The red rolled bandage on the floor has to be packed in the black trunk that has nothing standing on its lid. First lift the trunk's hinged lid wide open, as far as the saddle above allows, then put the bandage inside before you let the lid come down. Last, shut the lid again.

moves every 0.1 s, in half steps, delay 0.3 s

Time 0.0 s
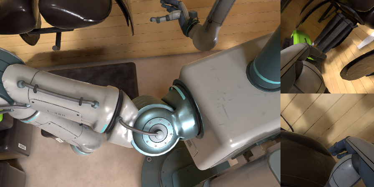C564 R511666415407517531533509594093t515490622i521603619m504605623r487605619l472601598e571578385 L423675339489519597599492513093t515510622i521397619m504395623r487394619l472398598e433587300

hold
R500502500 L500502500
R500506500e500506500 L500506500e500506500
R500514500e500514500 L500514500e500512500
R500520500e500520500 L500520500e502520501
R500526500e500526500 L500526500e502526501
R500532500e502532501 L500532500e502532501
R500538500e502538501 L500538500e500538500
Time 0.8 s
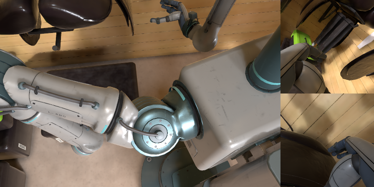C564 R511667415407517531533509594093t515490622i521603619m504605623r487605619l472601598e571580385 L423677339489519597599492513093t515510622i521397619m504395623r487394619l472398598e433588300

R500542500e500542500 L500542500e498542499
R500548500e496548501 L500550500e497550497
R500550500e495550503 L500552500e495552496
R500546500e497544501 L500544500e499544497
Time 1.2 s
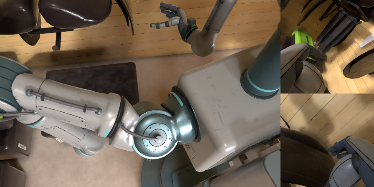C564 R511674415407517531533509594093t515490622i521603619m504605623r487605619l472601598e571587385 L423684339489519597599492513093t515510622i521397619m504395623r487394619l472398598e433595300

R500544500e500542500 L500542500e500540500
R500544500e500544500 L500544500e500544500
R500542500e500542500 L500542500e500542500
R500540500e500540500 L500542500e500540500
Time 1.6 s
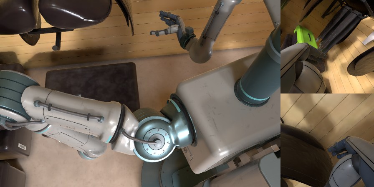C564 R511684415407517531533509594093t515490622i521603619m504605623r487605619l472601598e570597386 L423693339489519597599492513093t515510622i521397619m504395623r487394619l472398598e432606299

R500538500e500538500 L500538500e501538503
R500538500e500538500 L500536500e501536503
R500536500e502536501 L500536500e502536501
R500540500e500540500 L500542500e501542498
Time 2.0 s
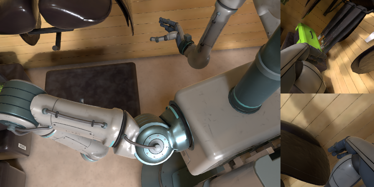C564 R511694415407517531533509594093t515490622i521603619m504605623r487605619l472601598e570606386 L423704339489519597599492513093t515510622i521397619m504395623r487394619l472398598e432615299

R500540500e500540500 L500540500e500540500
R500540500e500540500 L500540500e500540500
R500538500e500538500 L500538500e500538500
R500540500e500538500 L500540500e500538500
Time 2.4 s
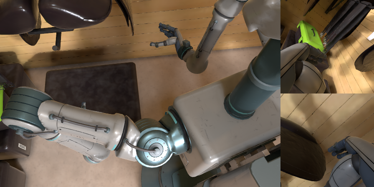C564 R511701415407517531533509594093t515490622i521603619m504605623r487605619l472601598e570615386 L423711339489519597599492513093t515510622i521397619m504395623r487394619l472398598e432624299

R500540500e500540500 L500538500e502538501
R500542500e500542500 L500542500e500542500
R500542500e500540500 L500542500e500542500
R500540500e500540500 L500540500e500540500
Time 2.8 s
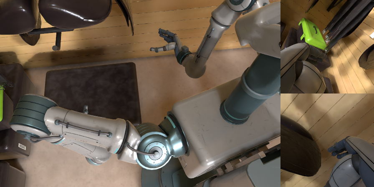C564 R511711415407517531533509594093t515490622i521603619m504605623r487605619l472601598e570624386 L423721339489519597599492513093t515510622i521397619m504395623r487394619l472398598e432633299

R500538500e500538500 L500538500e500538500
R502538501e500538500 L500540500e500540500
R500540500e500540500 L500540500e500540500
R500538500e502538501 L500538500e502538501
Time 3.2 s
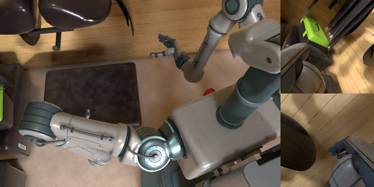C564 R511720415407517531533509594093t515490622i521603619m504605623r487605619l472601598e570633386 L423730339489519597599492513093t515510622i521397619m504395623r487394619l472398598e432642299

R500538500e502538501 L500536500e501536503
R500538500e500538500 L500538500e501536503
R500540500e500540500 L500542500e500540500
R500542500e500542500 L500542500e501542498
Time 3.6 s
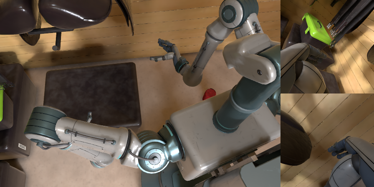C564 R511728415407517531533509594093t515490622i521603619m504605623r487605619l472601598e570641386 L423737339489519597599492513093t515510622i521397619m504395623r487394619l472398598e432650299

R500542500e500542500 L500542500e500542500
R500540500e500540500 L500540500e500540500
R500540500e500540500 L500540500e500540500
R500542500e500540500 L500540500e500540500
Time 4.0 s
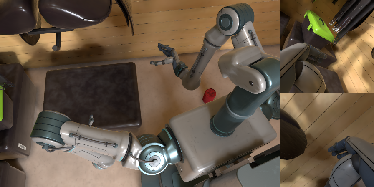C564 R511738415407517531533509594093t515490622i521603619m504605623r487605619l472601598e570650386 L423747339489519597599492513093t515510622i521397619m504395623r487394619l472398598e432659299

R500542500e500542500 L500542500e500542500
R500540500e500540500 L500542500e500542500
R500538500e500538500 L500538500e500538500
R500540500e500540500 L500538500e500538500
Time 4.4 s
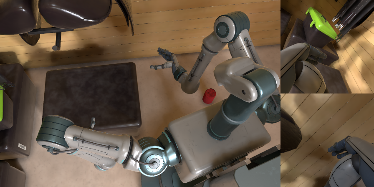C564 R511747415407517531533509594093t515490622i521603619m504605623r487605619l472601598e570659386 L423756339489519597599492513093t515510622i521397619m504395623r487394619l472398598e432668299

R500538500e500538500 L500538500e502538501
R500538500e500538500 L500540500e501540503
R500536500e503536499 L500536500e501536503
R500532500e505532497 L500530500e505530504
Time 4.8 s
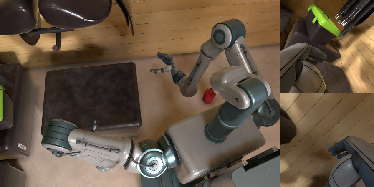C564 R511755415407517531533509594093t515490622i521603619m504605623r487605619l472601598e570668386 L423765339489519597599492513093t515510622i521397619m504395623r487394619l472398598e432676299

R500524500e505526497 L500524500e505522504
R500516500e503518499 L500518500e501518503
R500510500e500510500 L500510500e500510500
hold
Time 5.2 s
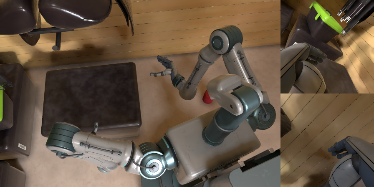C564 R511763415407517531533509594093t515490622i521603619m504605623r487605619l472601598e571675386 L423773339489519597599492513093t515510622i521397619m504395623r487394619l472398598e433684300

hold
hold
L500502500
hold
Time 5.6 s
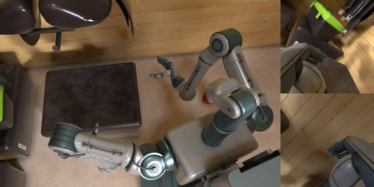C564 R511765415407517531533509594093t515490622i521603619m504605623r487605619l472601598e571678385 L423775339489519597599492513093t515510622i521397619m504395623r487394619l472398598e433686300

R501502503 L498498499499500502500t500493500i500506502m500507500r500507500l500505503
R508504507497502495500 L492490499499504508500t500488500i500511503m500512500r500512500l500508504
R514504513495504490500 L484480499499508516500t500489500i500511503m500512500r500511500l500509504
R523506518493506483500 L475470498496510524500t500496500i500502500m500501500r500505500l500504502
R535508522491506478500 L472466497496512530500t501482500i500509501m500505500r500504500l500503501
R545510524489506475500 L473466497497514533500t500493500i500503501m500503500
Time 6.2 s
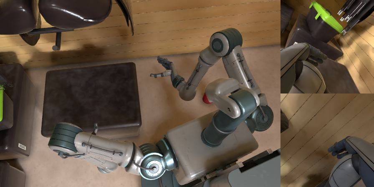C564 R512766415407518532534509594093t515490622i521603619m504605623r487605619l472601598e572678385 L422774339489519598599495512087t515504622i521402621m504401623r488401620l472403601e433686300

R551510524489506475500 L477472499497514533500t501480499i499511502m500509500
R557508519487506475500 L481476500497512535500t499506500i500498500m500501500l501502501
R562508517487504475500 L484480499497510535500
R565508514487502475500 L485484499497510535500
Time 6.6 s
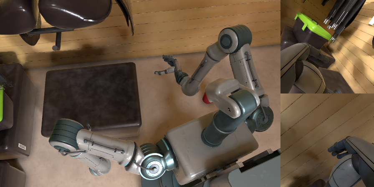C564 R519768420412534534539510591093t515490622i521603619m504605623r487605619l472601598e579673385 L417767338494520598599516503064t516489622i521411623m504408623r488408620l472408603e435683302

R570508511488502473500 L487486502497510535500l500499500
R573506508487500475500 L490490503499510535500
R577506505486498474500 L493492502499510535500
R580506502486498474500 L494492500497510535500
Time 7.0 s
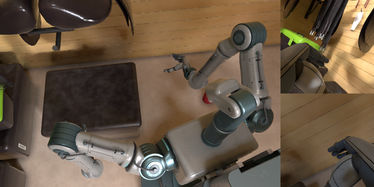C564 R533770424422553533544510589093t515490622i521603619m504605623r487605619l472602598e588666382 L413763338497522597591541494069t515493623i521410623m504410623r488409620l473410604e434683299

R580504502487498477500 L496494501497508535500
R580506500487496477500 L495496503499508535500
R581504498489494477500 L495496503499508535500
R580504495489494477500 L495496503496508537500
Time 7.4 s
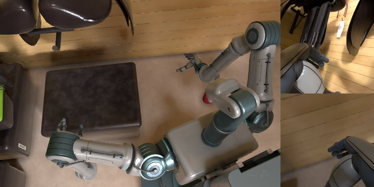C564 R550772425433570526545510589093t515490622i521603619m504605623r487605619l472602598e596658377 L411760339498523597576564486070t514495622i521409623m504410623r488409620l473409604e432685292

R580504495487492477500 L497494503496508537500
R578504495487490477500 L497496503497506535500
R578504493489490475500 L496496501497506535500
R579504491489488475500 L494494500496506537500
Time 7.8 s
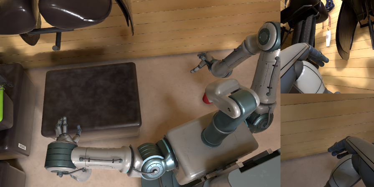C564 R568774424445582517543511589093t515490622i521603619m504605623r487605619l472602598e603653371 L410759339497525597554582481070t514495622i521409623m504410623r488409620l473409604e431687286

R575504492491488478500 L493492502497506535500
R568504491490488480500 L495490503495506534500
R557502494492488480500 L494492500495504532500
R542500495494490485500 L494494500498502525500
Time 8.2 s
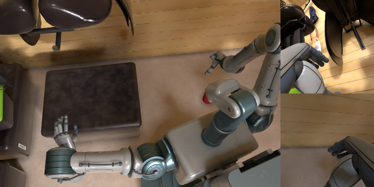C564 R585775422460591505538511592093t515490622i521603619m504605623r487605619l472602598e606650366 L409758340494526596529593477070t514495622i521409623m504410623r488409620l473409604e431689281

R527500496497494490500 L496496501499502516500
R513502498
L500500500499500502500
L500500500
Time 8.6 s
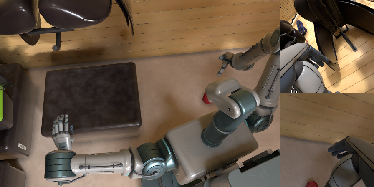C564 R598775420472596497531512594093t515490622i521603619m504605623r487605619l472602598e608649364 L408756340490527596507596474070t514495622i521409623m504410623r488409620l473409604e431688279

hold
hold
R500506500e494506500 L500506500e499504502
R500514500e494514500 L500516500e499514502
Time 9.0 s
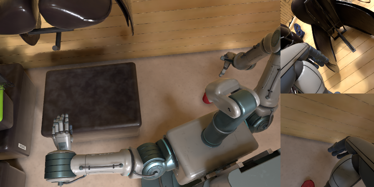C564 R600776420474596496531512594093t515490622i521603619m504605623r487605619l472602598e608649364 L408756340490527596503596473070t514495622i521409623m504410623r488409620l473409604e432688279

R500524500e498524499 L500526500e500524500
R500534500e500534500 L500534500e500532500
R500544500e499542502 L500542500e501540498
R500550500e500548506 L500550500e499548497
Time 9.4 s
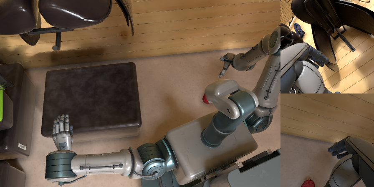C564 R600778420474596496531512594093t515490622i521603619m504605623r487605619l472602598e607650364 L408758340490527596503596473070t514495622i521409623m504410623r488409620l473409604e432689279

R500550500e500548506 L500550500e499550497
R500548500e501546504 L500548500e499546497
R500542500e499542502 L499542502e500542500
R500542500e499540502 L500540500e500540500
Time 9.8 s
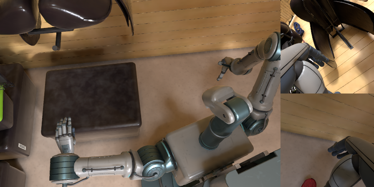C564 R600788420474596496531512594093t515490622i521603619m504605623r487605619l472602598e607659365 L408768340490527596503596473070t514495622i521409623m504410623r488409620l473409604e431698279

R500538500e501538498 L500538500e500536500
R500540500e500540500 L500540500e500538500
R500538500e500540500 L500540500e500538500
R500538500e501538498 L500538500e500536500
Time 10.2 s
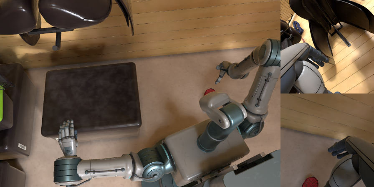C564 R600798420474596496531512594093t515490622i521603619m504605623r487605619l472602598e607669366 L408778340490527596503596473070t514495622i521409623m504410623r488409620l473409604e431708279

R500536500e499538496 L500536500e502536501
R500540500e499540497 L500540500e502538501
R500544500e500542500 L500544500e500542500
R500544500e499544502 L500544500e500542500
